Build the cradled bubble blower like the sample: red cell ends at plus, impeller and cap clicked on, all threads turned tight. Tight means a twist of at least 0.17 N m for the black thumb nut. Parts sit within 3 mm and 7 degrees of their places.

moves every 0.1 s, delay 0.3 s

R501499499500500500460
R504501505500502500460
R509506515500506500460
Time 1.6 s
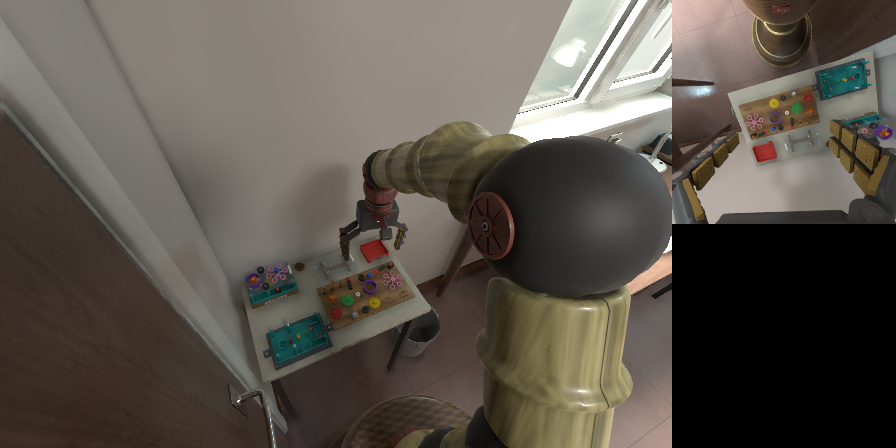C547 R525660373500600500402500483132e541535285

R515514528500513500500
R520523537500521500460
R522528542500527500460
R523530542501530499460
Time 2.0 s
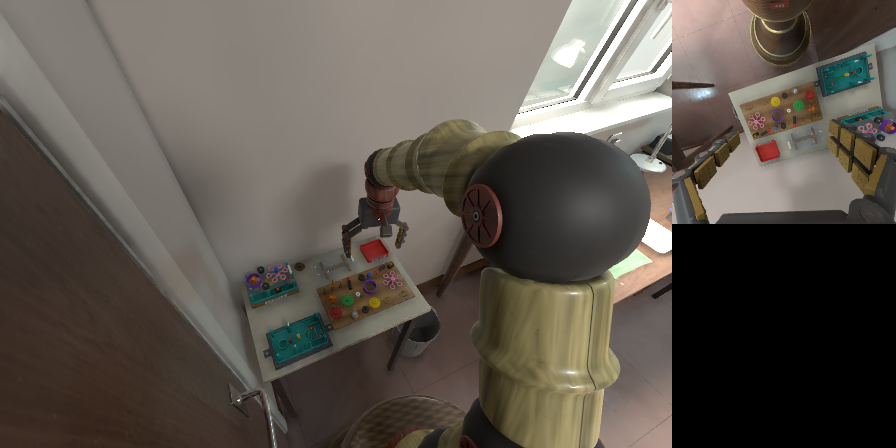C547 R527662378500600500401500489127e541536289

R521533538501531499460
R518538532502532500460
R515544526502531500460
R512549521502529499460
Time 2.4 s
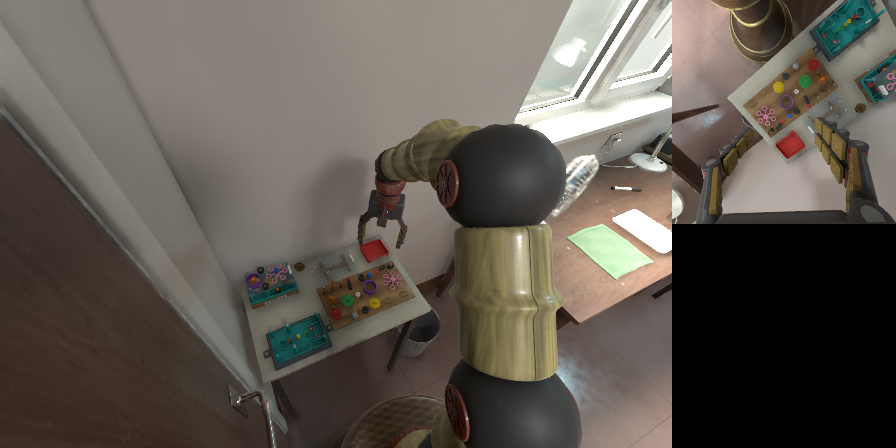C548 R536674395500600499404500528093e542545306

R509552516501525499460
R506553511501519500460
R504553507501511500467
R503552504502505500500
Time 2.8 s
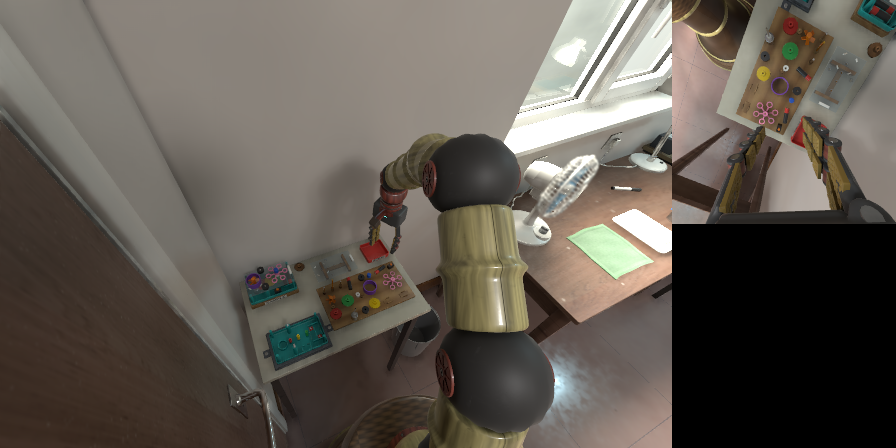C548 R541694406500600499425501566056e544557323

R501543501
R500530500
R500516499
hold
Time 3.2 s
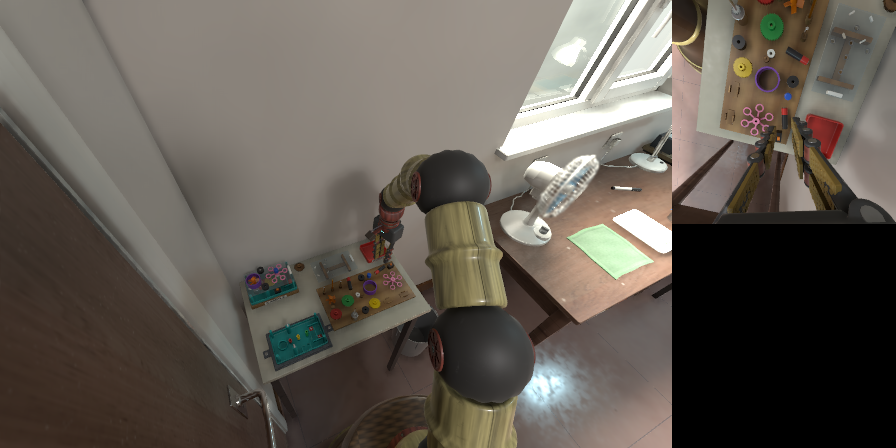C548 R543716409500600499435501576020e545571334

R500499499
hold
hold
hold
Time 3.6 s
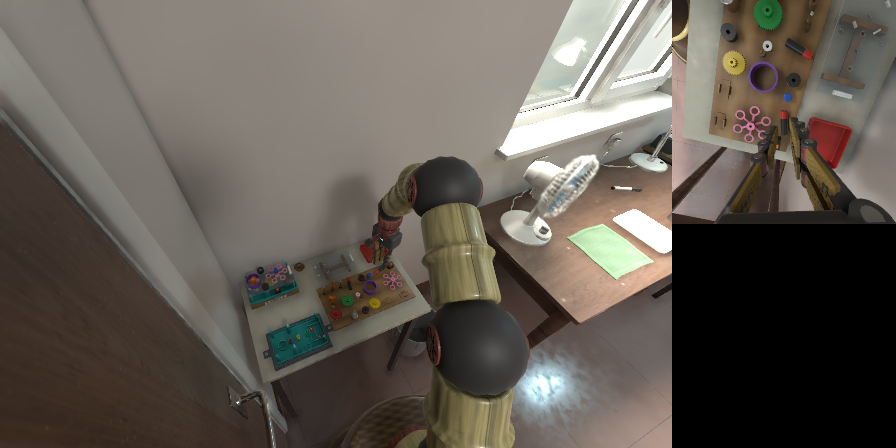C548 R543723409500600500435500576019e545576338

hold
R500497499
hold
R500497499
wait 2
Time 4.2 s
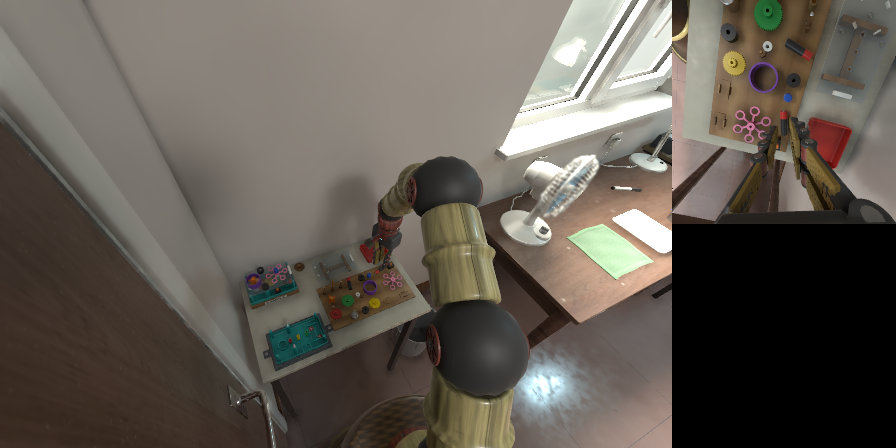C548 R543723409500600500435500576019e545576338

R501507499500501500500
R501516499499502500500
R501522499
R501520500
R501515498
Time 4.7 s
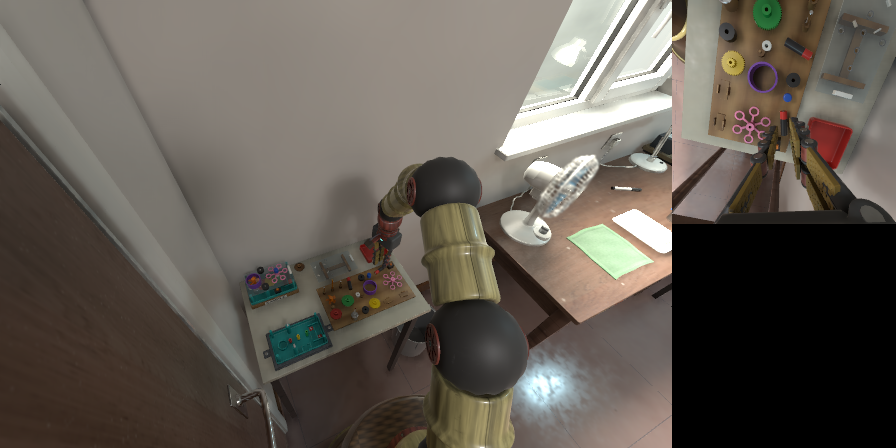C548 R543725409500600500436500577019e545576338

R500509498
R500503499
hold
hold
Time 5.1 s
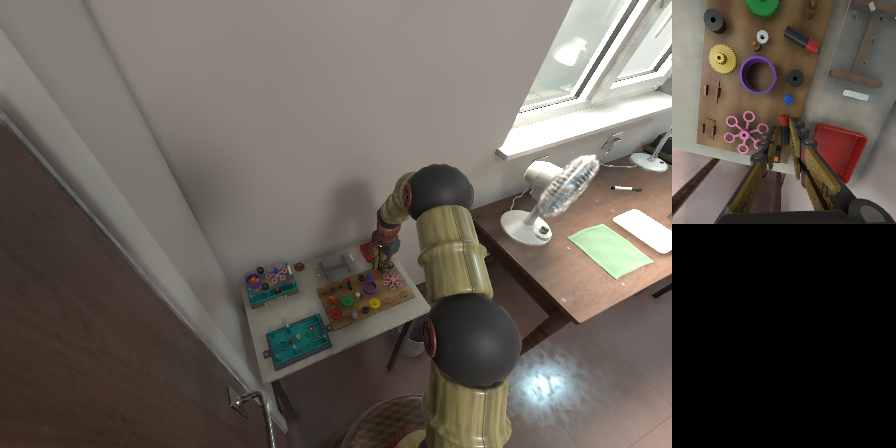C548 R544733409500600499436501577019e545582342

R500499499501500500481
hold
R500498499500500500500
hold
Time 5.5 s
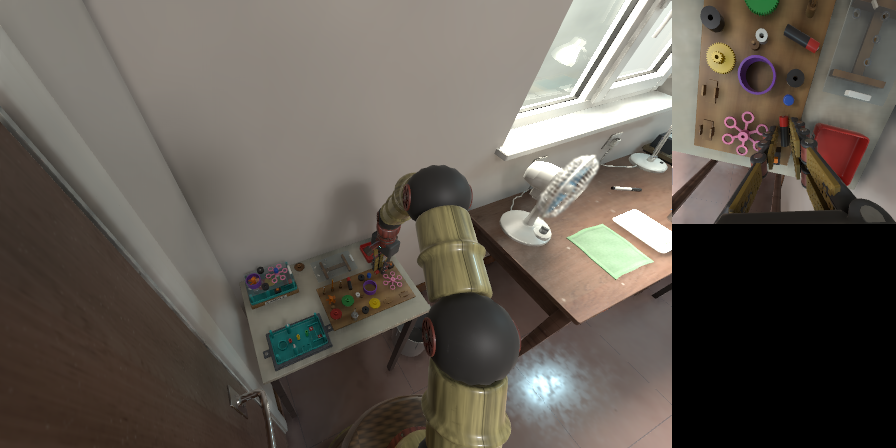C548 R544734409500600500436500577019e545583342

hold
hold
hold
hold
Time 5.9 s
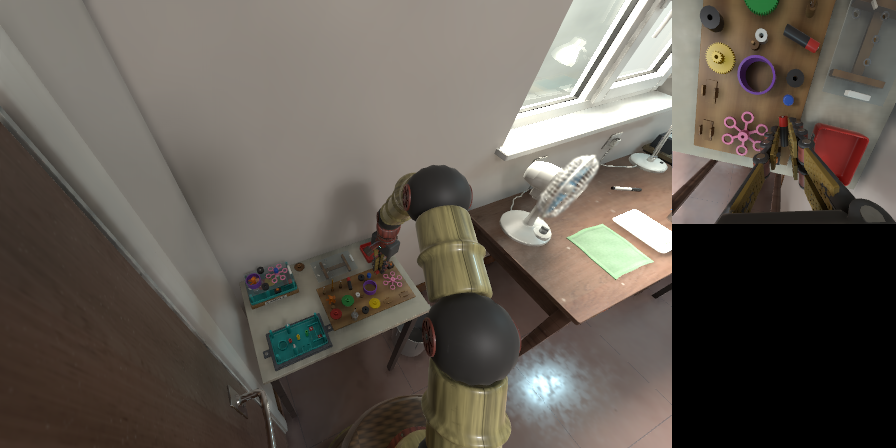C548 R543734409500600500436500577014e545583342

hold
hold
hold
hold
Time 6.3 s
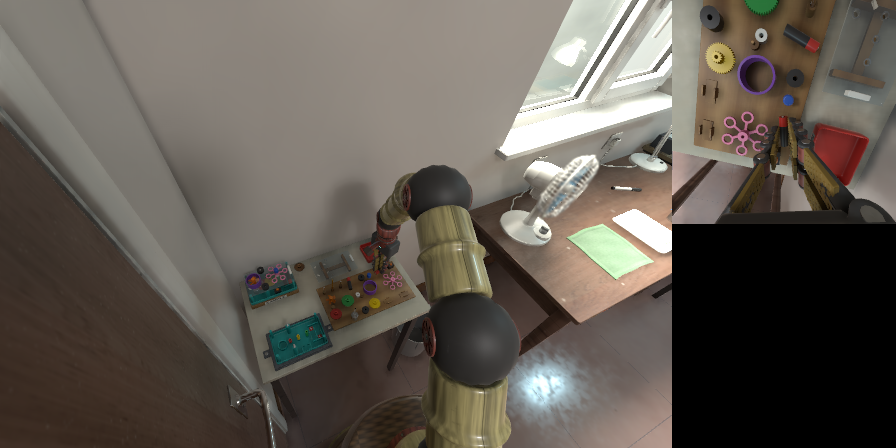C548 R543734409500600500436500577013e545583342

R498487495500499500500
R495476489500497500500
R488469476500492500500
R482471461500486500500
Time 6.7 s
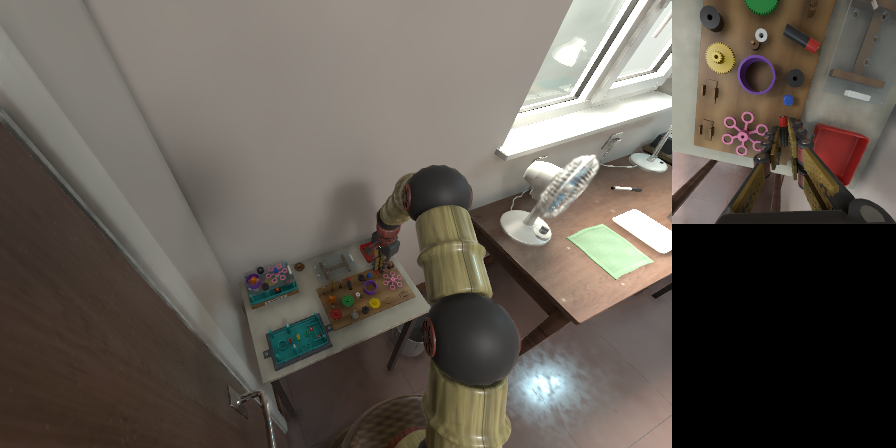C548 R543732408500600499436500577013e545582341

R477474454500481500500
R475478451499479500500
R475480452499477500500
R473481453499475501500
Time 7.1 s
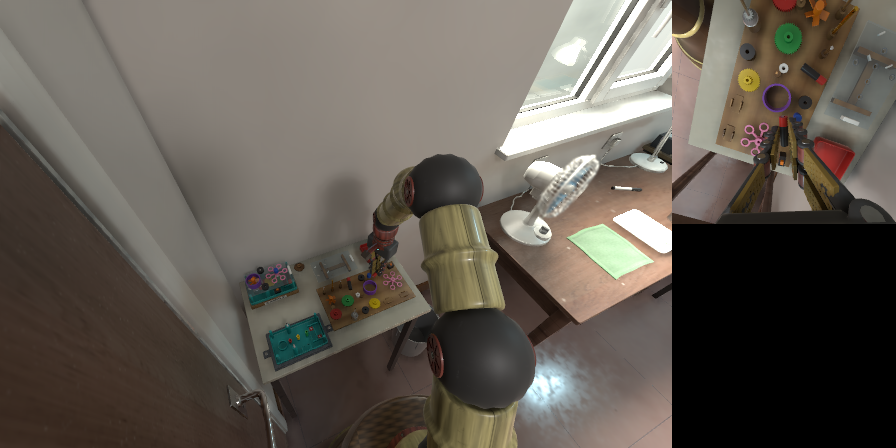C548 R538722398500600501426500567013e542572334

R470480456498474501500
R466479459498474500500
R462479463499474500500
R458480466499474501500
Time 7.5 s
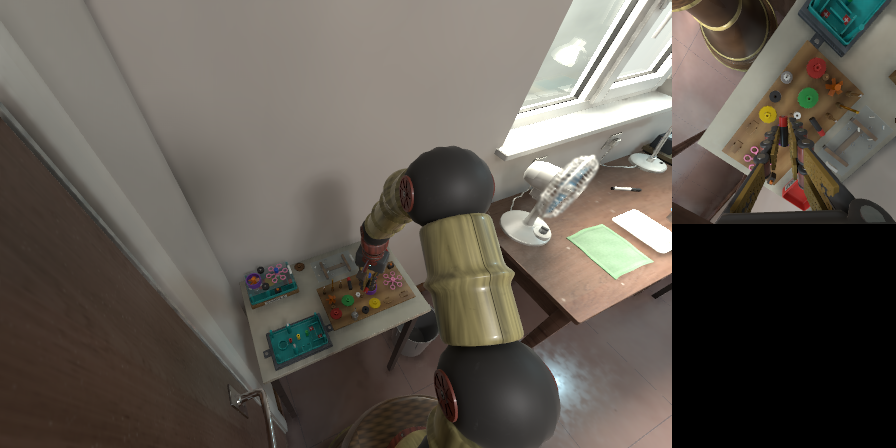C547 R527714378500600501408500538013e537560320

R455480470499474501500
R454481473499475501500
R457486475499478501500
R461495478499481501500
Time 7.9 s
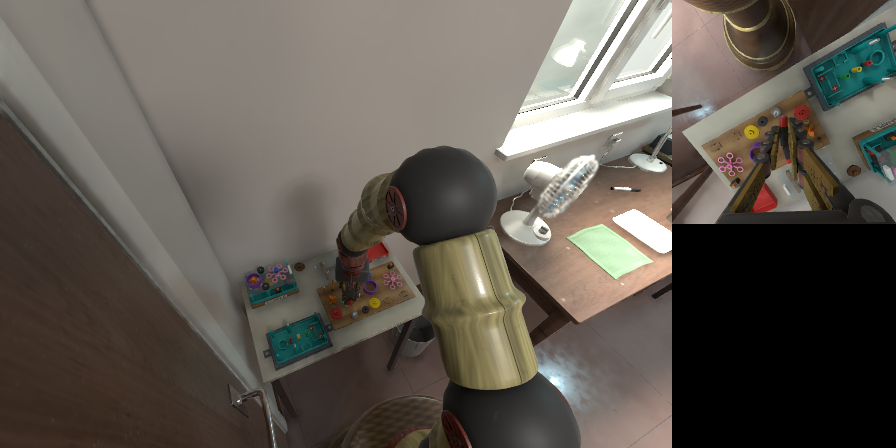C547 R510706363501600501400501502013e530551308

R468515482499483501500
R476535486499485501500
R486548491499491501500
R493549496500496501500
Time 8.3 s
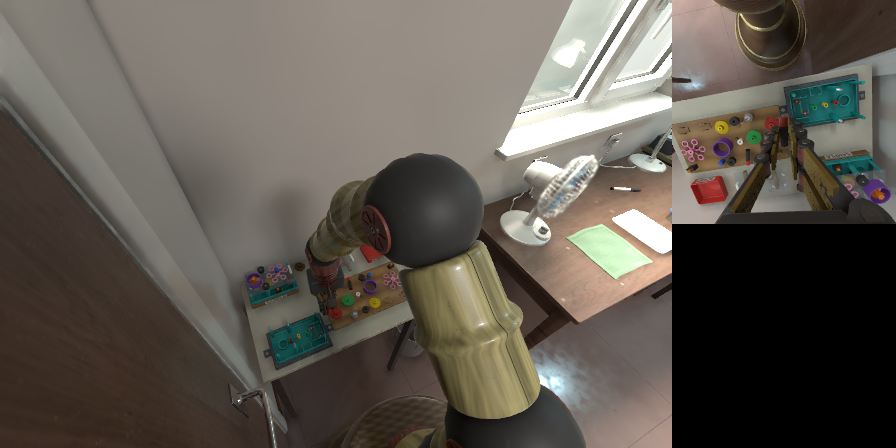C547 R491704353501600500405501468013e520549301

R498539497
R500525498
R501511499
R501503499
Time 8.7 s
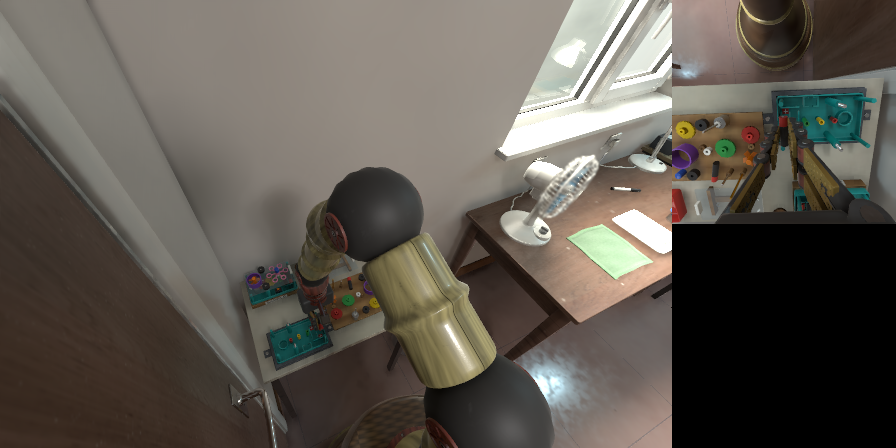C547 R487723350501600499408500460013e512561309

hold
hold
hold
hold
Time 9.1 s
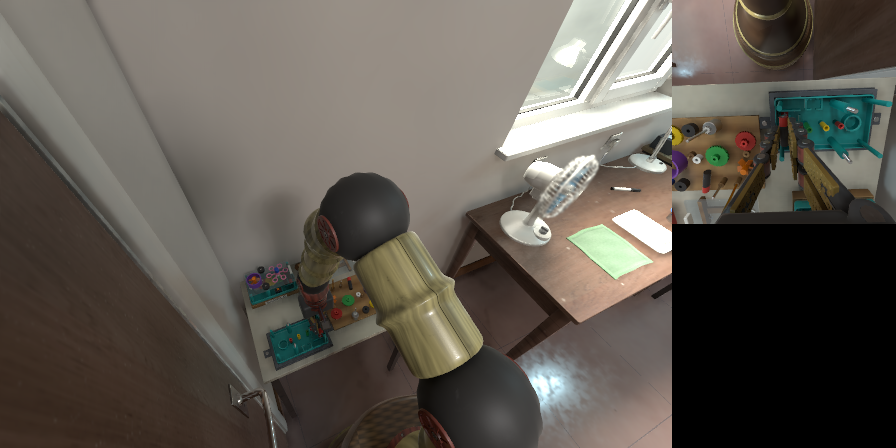C547 R487726350500600500408500460013e511563311

hold
R502498500
hold
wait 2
R500501498500501500500
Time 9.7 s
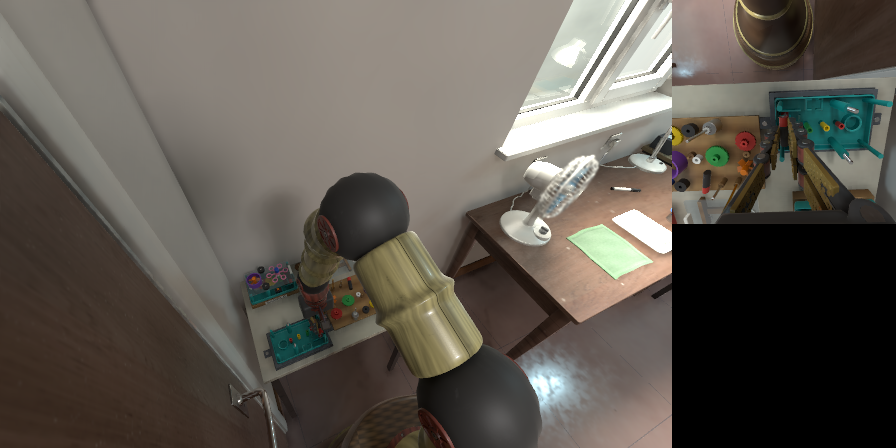C547 R487727350500600500408500460013e511563312

R499503496
R499504496500501500500
R500504498
R501505500
R501505500
